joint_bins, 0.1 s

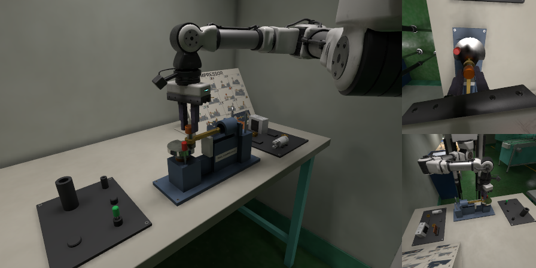R joints 49 94 -86 128 95 -91 150, 605 97 172, 1 0 -100, 94 33 1, 25. Torso joints 687. Base. Camera 123 402 382, 75 -54 -38, -59 -81 -2

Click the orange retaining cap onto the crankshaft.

128 127 126 128 126 129 128 31 128 128 128 128
